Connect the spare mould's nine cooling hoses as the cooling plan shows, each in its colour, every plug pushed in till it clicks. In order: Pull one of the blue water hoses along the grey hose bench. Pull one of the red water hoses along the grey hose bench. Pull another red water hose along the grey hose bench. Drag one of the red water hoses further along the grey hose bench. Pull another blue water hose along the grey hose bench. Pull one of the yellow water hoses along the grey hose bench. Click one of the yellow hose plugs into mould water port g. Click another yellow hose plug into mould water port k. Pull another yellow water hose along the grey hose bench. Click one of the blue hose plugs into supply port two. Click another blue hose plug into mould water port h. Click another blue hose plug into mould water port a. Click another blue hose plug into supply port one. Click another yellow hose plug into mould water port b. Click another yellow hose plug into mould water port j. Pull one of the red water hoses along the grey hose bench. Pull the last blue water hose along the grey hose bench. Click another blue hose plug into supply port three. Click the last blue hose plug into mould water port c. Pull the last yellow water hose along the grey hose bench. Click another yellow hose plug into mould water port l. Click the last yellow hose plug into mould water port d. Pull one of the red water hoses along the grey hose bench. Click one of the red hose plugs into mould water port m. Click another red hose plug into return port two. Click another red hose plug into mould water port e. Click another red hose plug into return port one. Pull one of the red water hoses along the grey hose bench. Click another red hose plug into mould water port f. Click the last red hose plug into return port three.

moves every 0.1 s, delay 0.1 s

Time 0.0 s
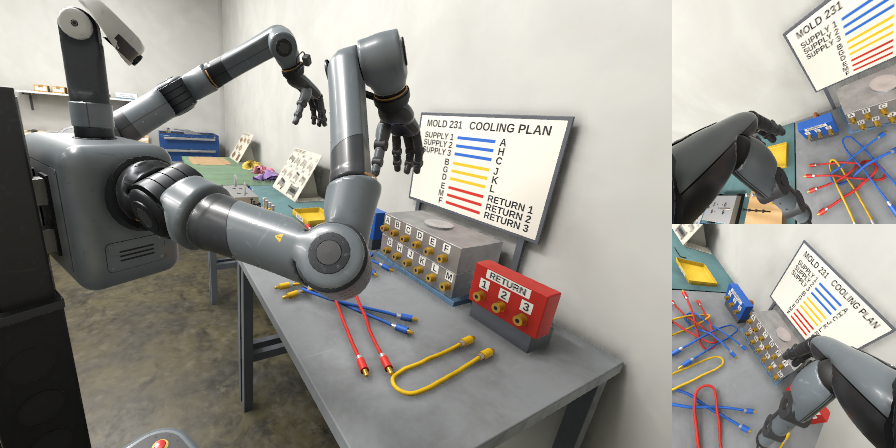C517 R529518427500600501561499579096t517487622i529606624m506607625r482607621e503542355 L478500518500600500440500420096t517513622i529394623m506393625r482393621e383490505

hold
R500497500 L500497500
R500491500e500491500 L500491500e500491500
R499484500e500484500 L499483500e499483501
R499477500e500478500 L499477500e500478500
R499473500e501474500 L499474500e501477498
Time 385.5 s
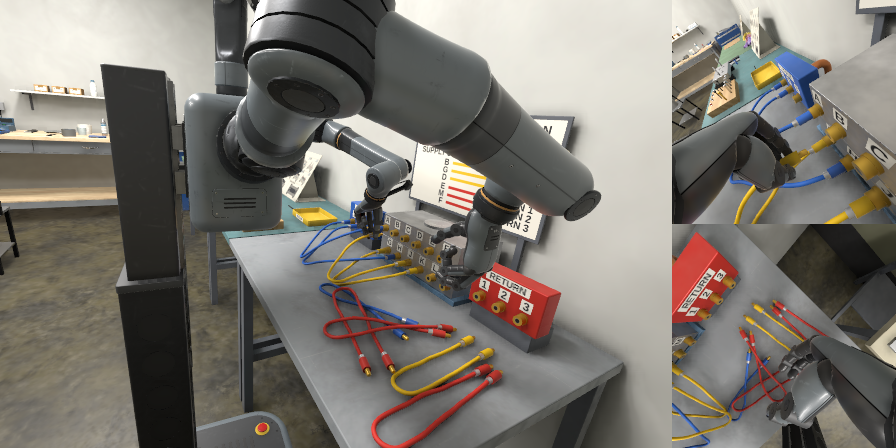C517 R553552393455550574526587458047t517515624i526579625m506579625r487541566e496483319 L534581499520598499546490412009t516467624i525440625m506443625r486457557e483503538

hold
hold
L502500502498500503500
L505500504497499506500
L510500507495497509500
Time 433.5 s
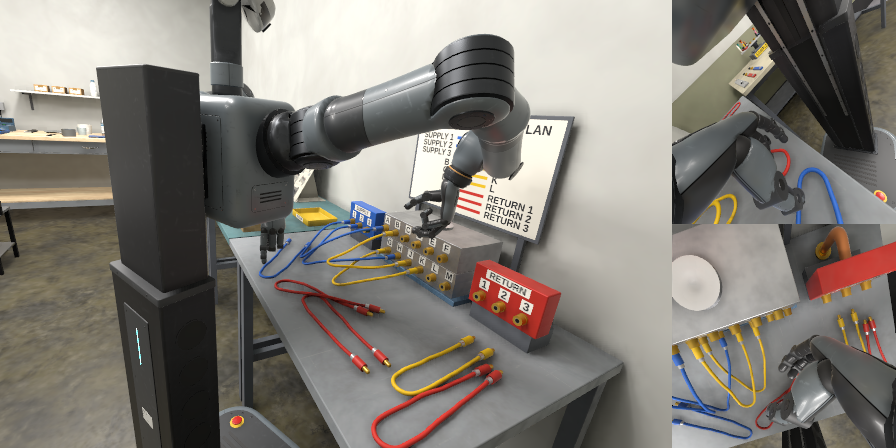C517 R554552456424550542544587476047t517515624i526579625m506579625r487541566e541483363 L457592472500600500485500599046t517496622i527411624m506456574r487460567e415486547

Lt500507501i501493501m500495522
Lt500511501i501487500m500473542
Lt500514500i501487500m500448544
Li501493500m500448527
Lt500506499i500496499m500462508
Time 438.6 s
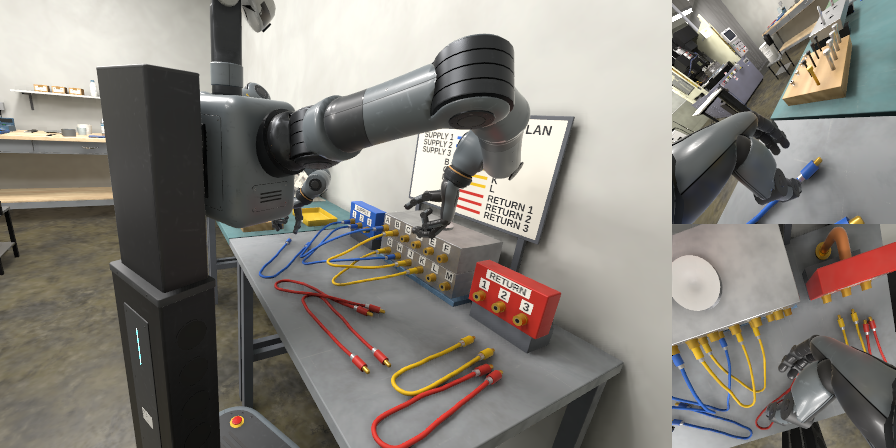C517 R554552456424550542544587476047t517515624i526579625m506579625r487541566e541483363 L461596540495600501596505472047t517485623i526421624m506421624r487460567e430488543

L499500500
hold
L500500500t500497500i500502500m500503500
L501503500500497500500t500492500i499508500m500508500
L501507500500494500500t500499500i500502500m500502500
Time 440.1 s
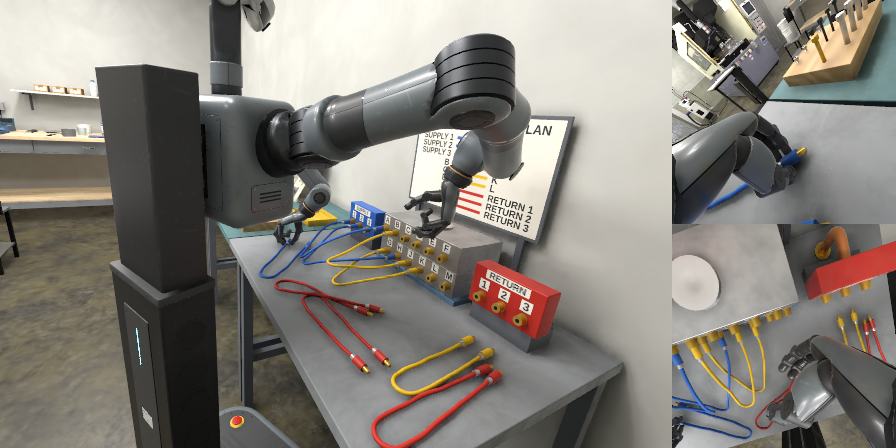C517 R554552455424550542544587476047t517515624i526579625m506579625r487541566e541483363 L462608540496600501600504492010t517464620i525436623m506437622r487460565e432499544

Lt501494499i500505499m500503500r500500497
Lt502485495i499510498m500508498r500500497
L499504501t503477491i499515496m500512496r500500497
Lt503475489i499515495m500513495
Lt504474489i499516495m500513495r500499497
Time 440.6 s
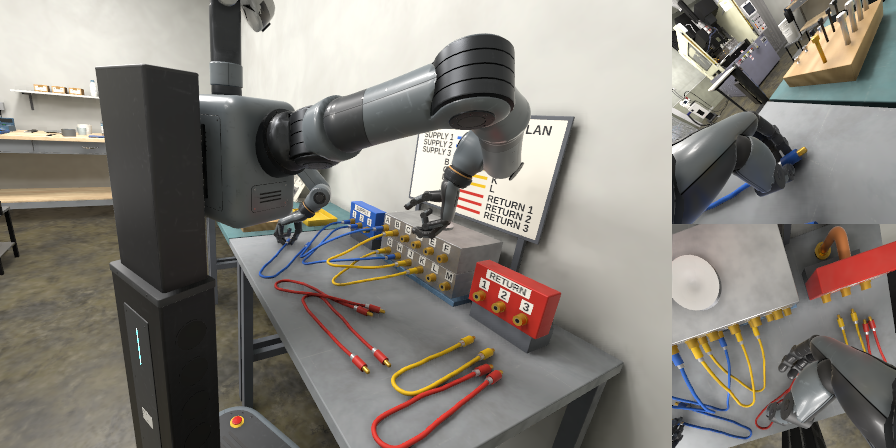C517 R554552456424550542544587476047t517515624i526579625m506579625r487541566e541483363 L462608540495600501600505492010t517464621i525437624m506438623r487460560e432499544

hold
Lt504474488i499517494m500514494r500499498
L499501501501500500500t504473488r500499499
L499496500503500500500
L499486499507500499500
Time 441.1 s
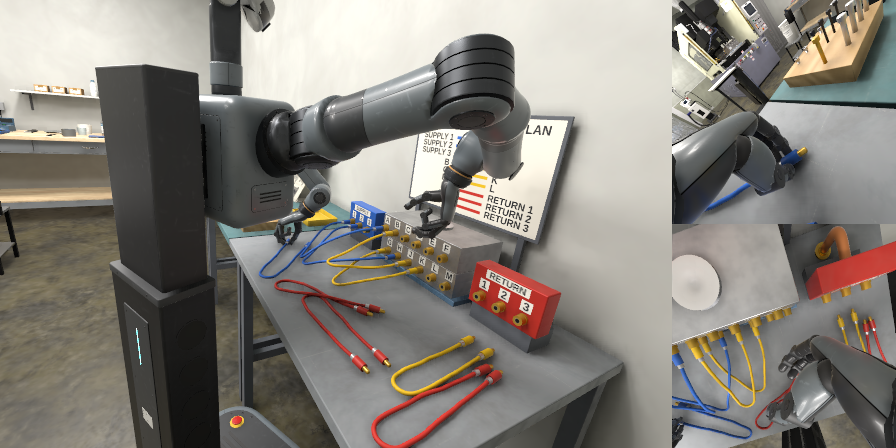C517 R554552456424550542544587476047t517515624i526579625m506579625r487541566e541483363 L462608540495600502600505492009t517464622i525438624m506439623r487458557e432498544

L499474498510500498500
L500474498510500499500t504472487i499518494m500515494r500499499
L500481498508500500500
L500490500504500500500
L500496501
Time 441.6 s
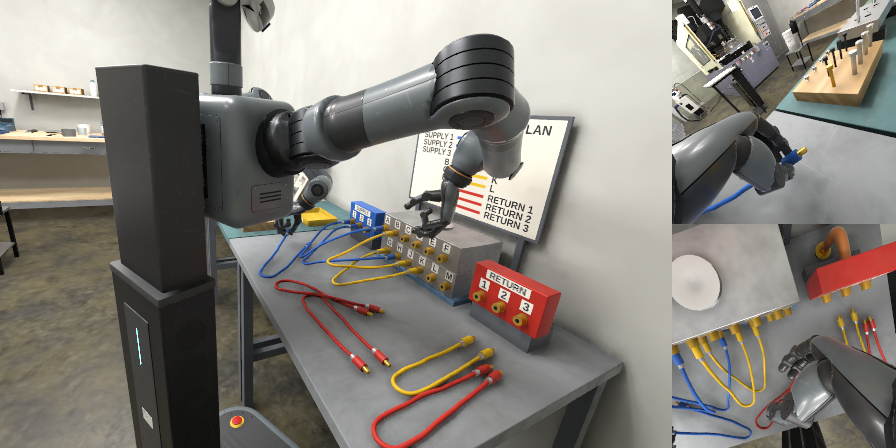C517 R554552456424550542544587476047t517515624i526579625m506579625r487541566e541483363 L462597540496598518600505493009t517464622i525438625m506439624r486457556e433489543

Lt504471487i498519493m500516493
hold
hold
L498500500500500499500
L496501500499499496500t504469486m500516492
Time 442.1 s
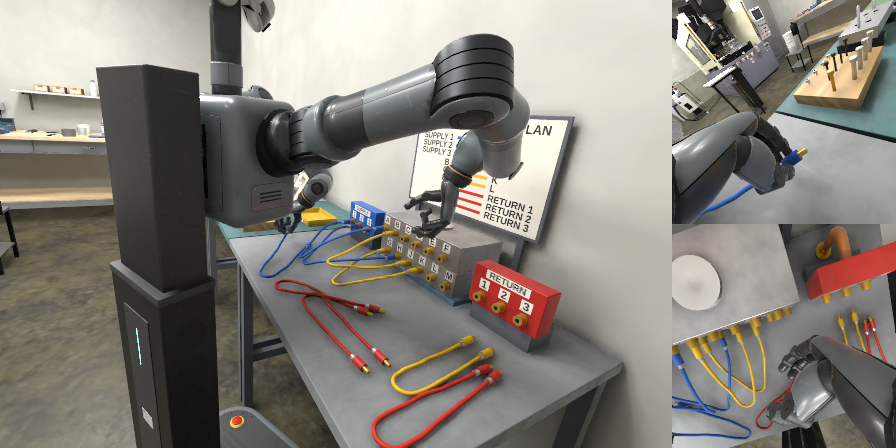C517 R554552456424550542544587476047t517515624i526579625m506579625r487541566e541483363 L462597540497598518600505493009t517464622i525438625m506440624r486457556e432489543

L492501501498498492500
L488500501497498488500
L485500501496498485500
L483500501496497483500e458487507
L483501501496496482500e452492506
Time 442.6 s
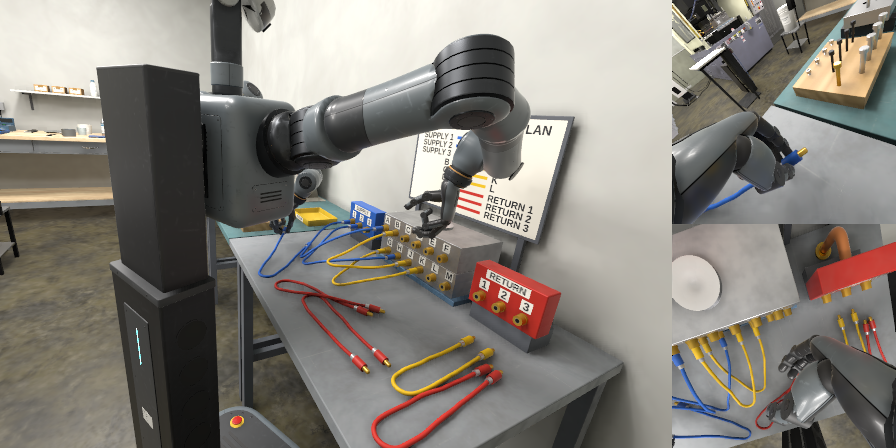C517 R554552456424550542544587476047t517515624i526579625m506579625r487541566e541483363 L457597540517598514599483497009t517464622i525438625m506440624r486457556e415484546

L484501500496497483500e445501506
L483501500496497483500e442507502
L483502501497497482500e440508497
L483502501497497482500e442507492
L484501501498497483500e445506487
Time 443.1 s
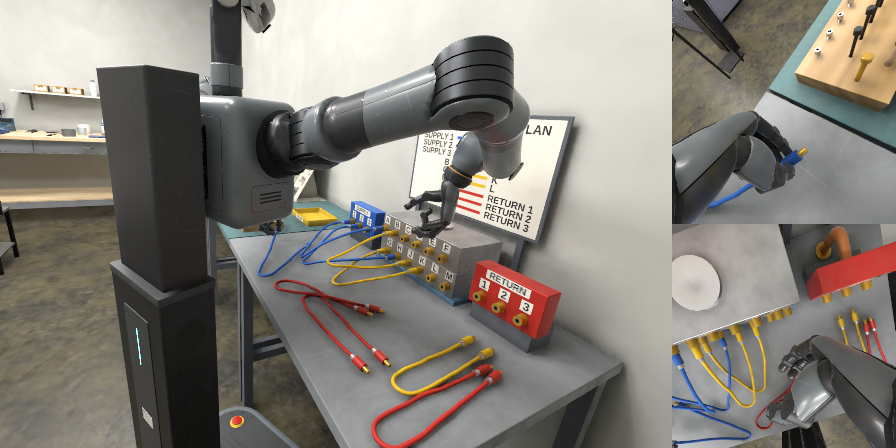C517 R554552456424550542544587476047t517515624i526579625m506579625r487541566e540483363 L449598540548587511587451504009t517464622i525438625m506440624r486457556e383486544

L484502500498497483500e445509482
L484502500498497483500
L484502501499497483500
L484502500499497483500
L488501500500497486500
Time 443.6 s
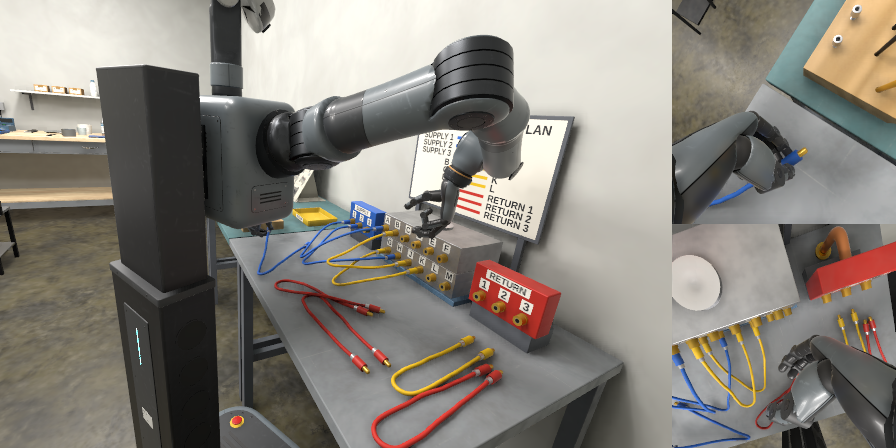C517 R554552456424550542544587476047t517515624i526579625m506579625r487541566e540484363 L441598540573567514566426510009t517464622i525438625m506440624r486457556e358489531

L492501500500498491500
L496501501500499495500
hold
L499500500
hold
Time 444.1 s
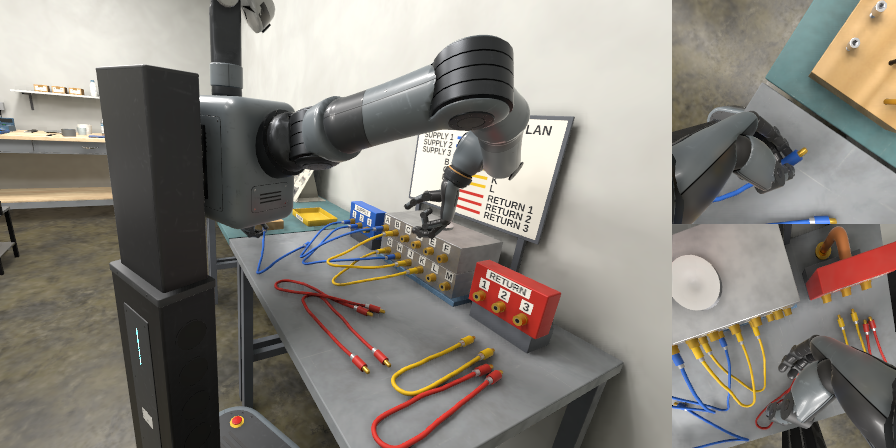C517 R554552456424550542544587476047t517515624i526579625m506579625r487541566e540484363 L438598540581557516556418511009t517464622i525438625m506440624r486457556e353489527

hold
hold
hold
hold
Re500495502
L500500500
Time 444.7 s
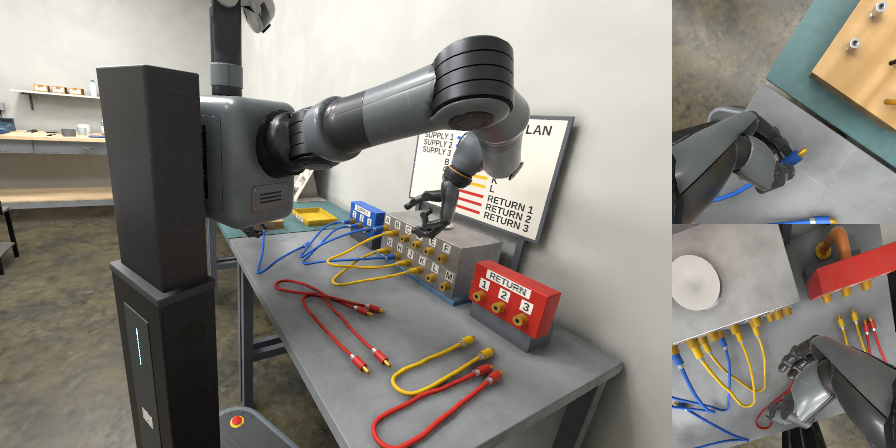C517 R554552456424550542544587476047t517515624i526579625m506579625r487541566e540483364 L438598540580557516556418511009t517464622i525438625m506440624r486457556e354489527

Re499494502
hold
Re499494502
R498500503500500499500
R494504507499500498500
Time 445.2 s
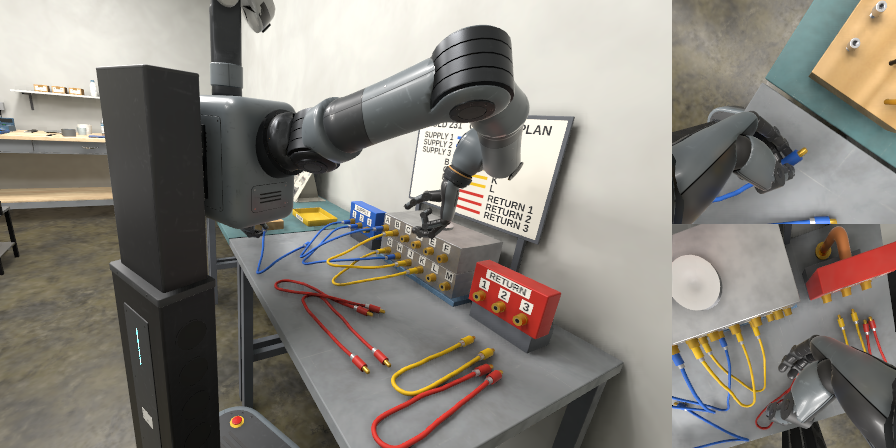C517 R554552456424550542544586476047t517515624i526579625m506579625r487541566e540480365 L438598540580557516556418511009t517464622i525438625m506440624r486457556e354489527

R487506516497499495500
R478510526495498492500
R471512534494498491500
R467512538494498490500
R466512540494498490500
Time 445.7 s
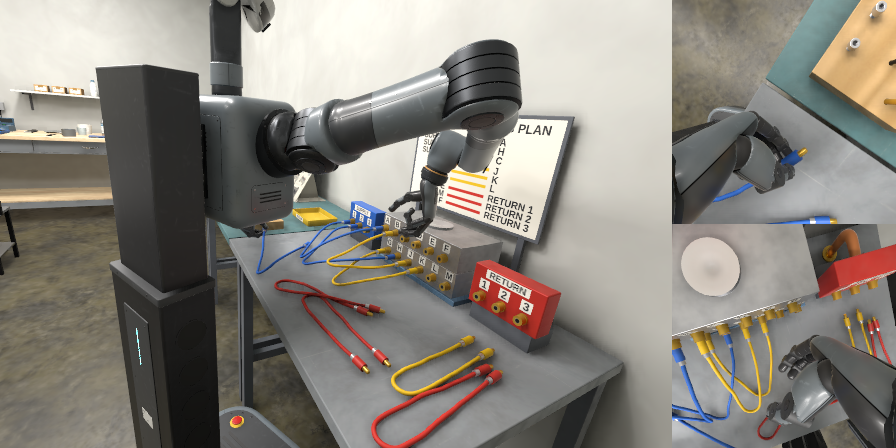C517 R542557468430562536555578471047t517515624i526579625m506579625r487541566e550487374 L438598540580557516556418511009t517464622i525438625m506440624r486457556e354489527

R466511540495498490500
R466509540495498490500
R466507539495498491500
R465507540495498491500
R465507540495498491500
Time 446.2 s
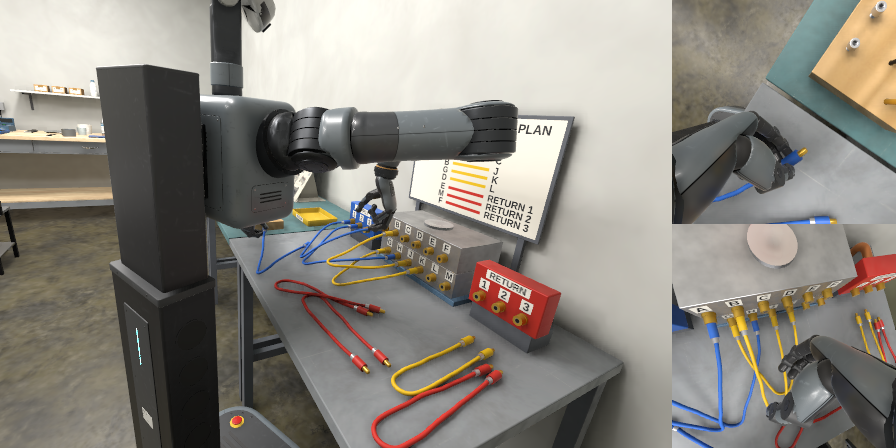C517 R523563489442577527570564468047t517515624i526579625m506579625r487541566e563501406 L438598540580557516556418511009t517464622i525438625m506440624r486457556e354489527

R465507540496498491500
R465507539496498491500
R465507539496498491500
R465508540496498491500
R465509540496498490500
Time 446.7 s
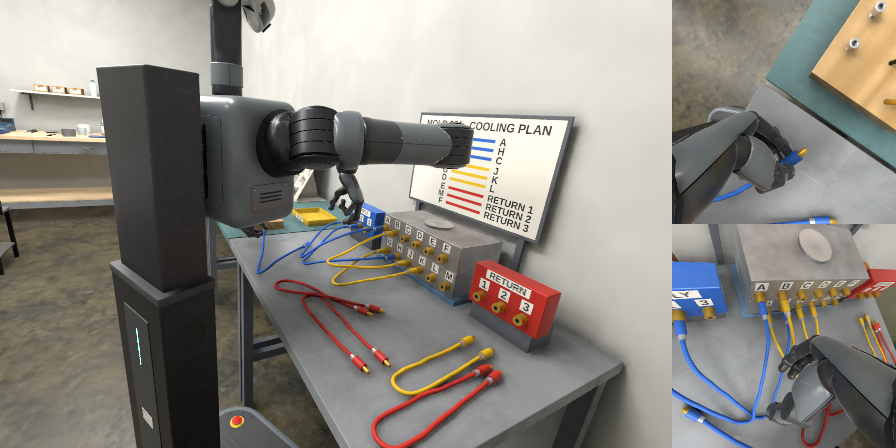C517 R503567510456588518581548466047t517515624i526579625m506579625r487541566e556506445 L438598540580557516556418511009t517464622i525438625m506440624r486457556e354489527

R465510539496498490500
R465512538496498490500
R465515538496498489500
R467520536496497487500
R470526533495496485500e435498542
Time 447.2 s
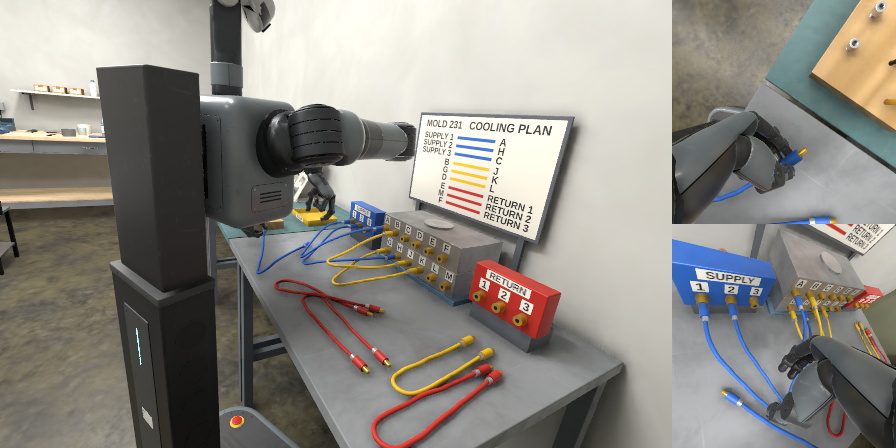C517 R484575530474596509590527466047t517515624i526579625m506579625r487541566e528508474 L438598540580557516556418511009t517464622i525438625m506440624r486457556e354489527

R475532528495496485500e432502534
R482535521495497485500e438516521
R488533512496497487500e448524512
R494524506498498491500e465521505
R498514502499498495500e482514501
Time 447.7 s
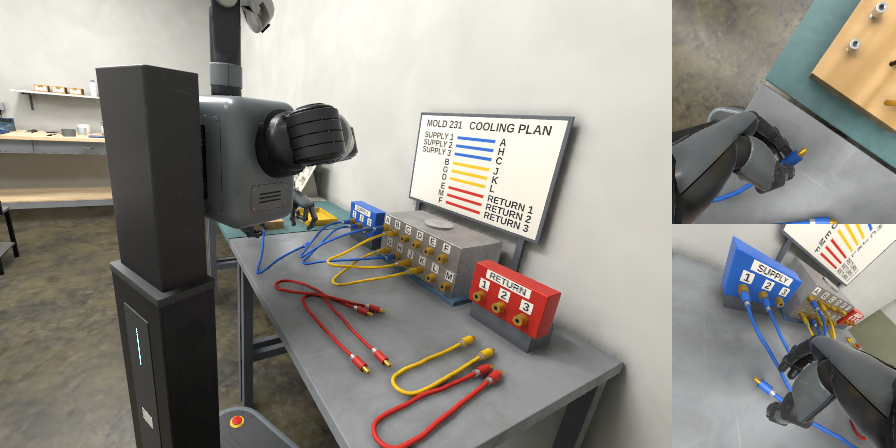C517 R473592541502600499595498470047t517515624i526579625m506579625r487541566e497515483 L438598540580557516556418511009t517464622i525438625m506440624r486457556e354489527

R500507500500499498500
hold
hold
hold
hold
Re502506499
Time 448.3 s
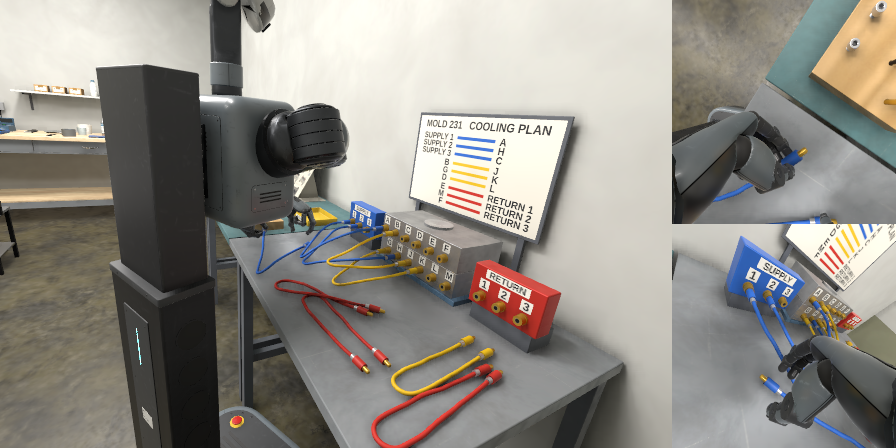C517 R473595541505600499596495471047t517515624i526579625m506579625r487541566e495517483 L438598540580557516556418511009t517464622i525438625m506440624r486457556e354489527

hold
R500502499t500506500i500495500m500495500e503509498
R501505498500502500500i499489500m500489500
R502508497500504500500t500506500i499492500m500494500
R502510497500504500500t500505500i499493500m500494500
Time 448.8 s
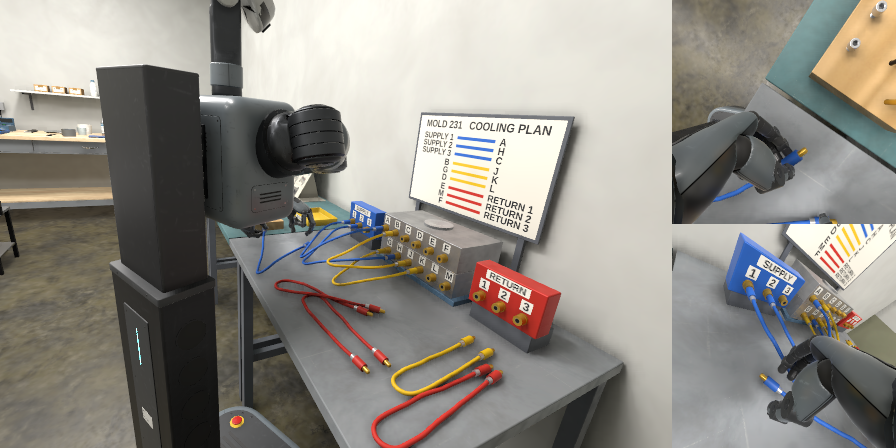C517 R473596541505600499595495469036t517520624i526572625m506572625r487541566e496521482 L438598540580557516556418511009t517464622i525438625m506440624r486457556e354489527

R502511497500504500500t500504500
R502512496500504500500t500504500
R504511495500504500500t500504499i500498499m500497499
R509507494500503500500t500502500i500500499m500499500
R512506494
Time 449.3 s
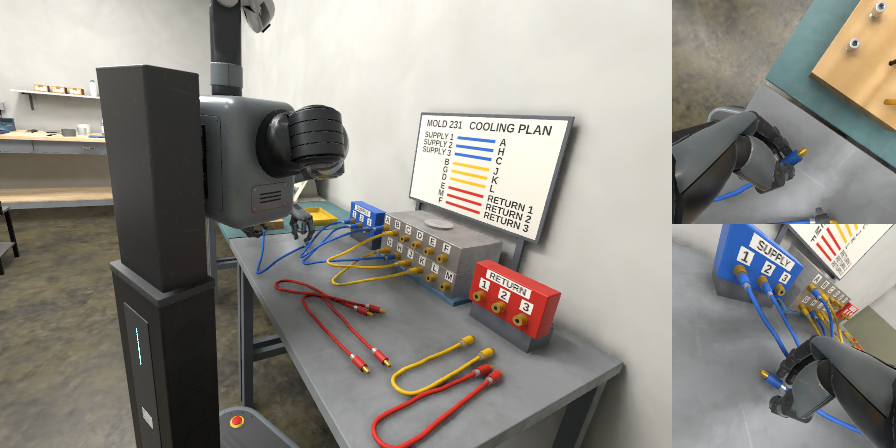C517 R475602539505600498592495462025t517526623i525567625m506567625r487541566e497525482 L438598540580557516556418511009t517464622i525438625m506440624r486457556e354489527

R510509495i500501500
R506511497
R503512498m500501500e500510497
R500510499
R500507499
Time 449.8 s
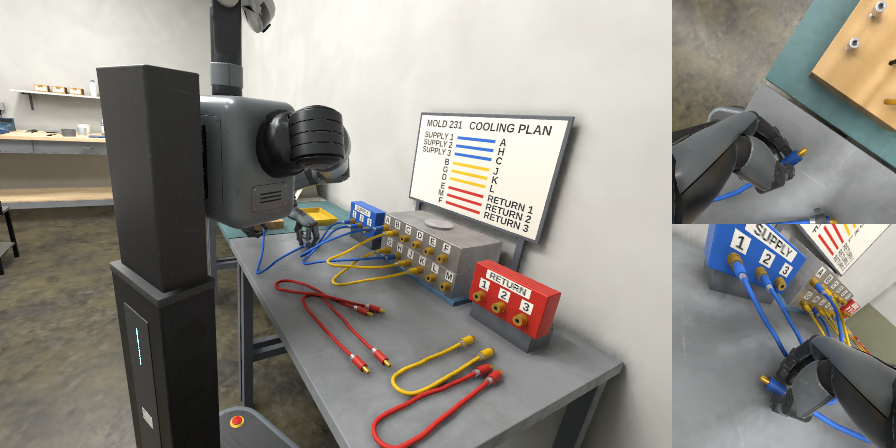C517 R479607537504600498592495461024t517526624i525568624m506567625r487541566e499528480 L438598540580557516556418511009t517464622i525438625m506440624r486457556e354489527

hold
hold
Rt499500500m500498499
Rt499504500i500496500m500495500
hold
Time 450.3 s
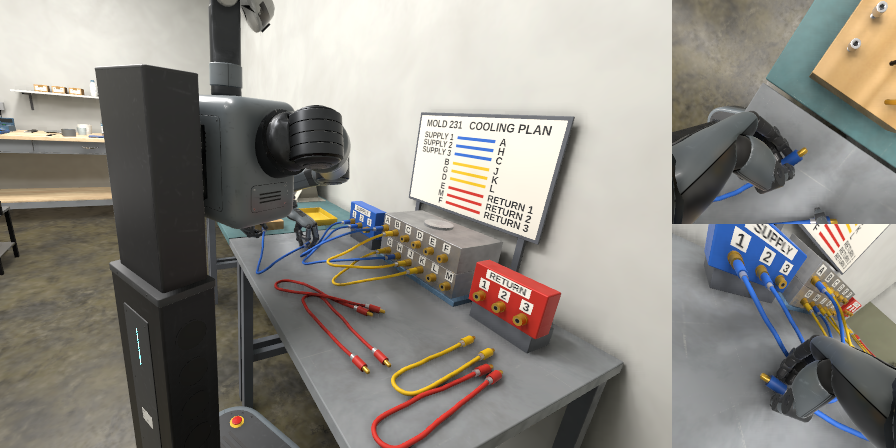C517 R479607537504600499592496461023t517527623i525567624m506567624r487541566e499528480 L438598540580557516556418511009t517464622i525438625m506440624r486457556e354489527

Ri500496500m500496500
Rt499504500i500496500m500495500
Ri500496500m500495500
Rt499504500i500496500m500495500
Rt499505500i500496500m500495500
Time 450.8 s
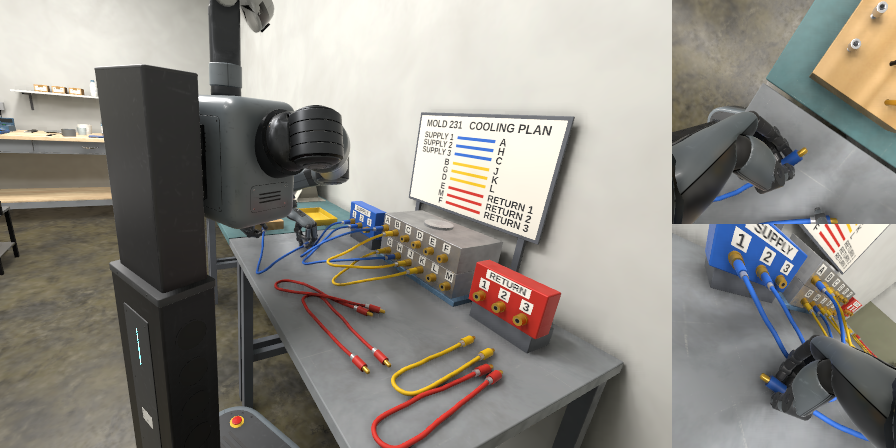C517 R478607537504600499592496461014t517529624i525561624m506559625r487541566e499528480 L438598540580557516556418511009t517464622i525438625m506440624r486457556e354489527

Rt499501500m500499500
Rt500513496i500495498m500494497r500500499
R502507499t502526491i499488496m500488494r500500497
Rt504537484i499483493m500483491
Rr500500497
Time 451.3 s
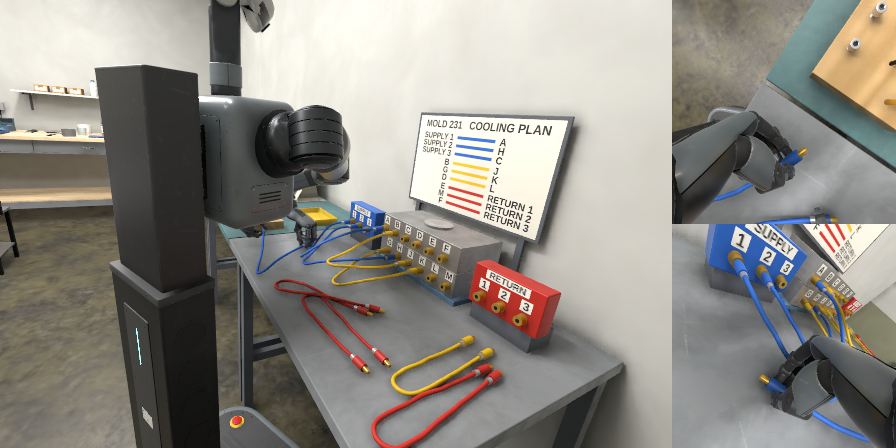C517 R478607537503600499592497461010t517530624i524558624m506556624r487541565e499528480 L438598540580557516556418511009t517464622i525438625m506440624r486457556e354489527

Rr500500497
hold
Rt504536484r500500497
hold
R503502499i499483493r500501497
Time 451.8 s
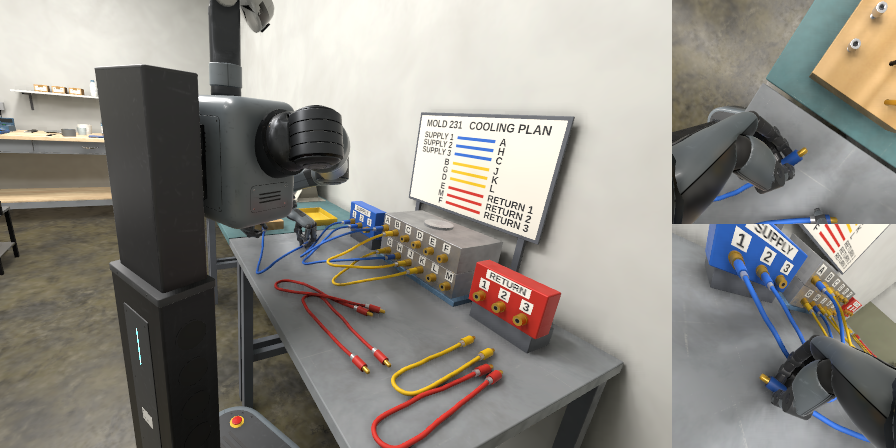C517 R478607537504600499592496461009t517531623i524558624m506555624r487541560e499528480 L438598540580557516556418511009t517464622i525438625m506440624r486457556e354489527

R502496499
R495490502500500499500
R487486506502500498500m500483491r500501498
R487483505506500496500
R492480501510500495500
